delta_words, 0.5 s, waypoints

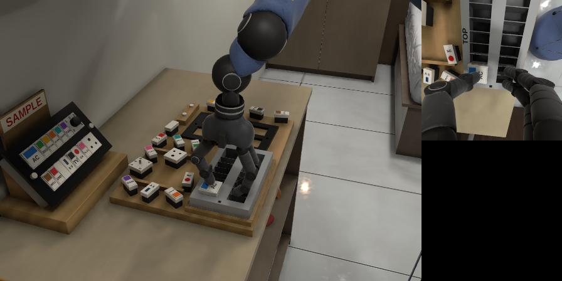R 26 604 777, -4 100 1, 95 4 -31, 47, tips 0 -35 174, 15 34 178, -15 34 178. Base. Camera 697, -1 54 84, 100 1 0

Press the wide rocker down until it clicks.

R right 2 down 9 tipnear 1 tipright 3 open 5t500494505i500500500m500501500 B500500500
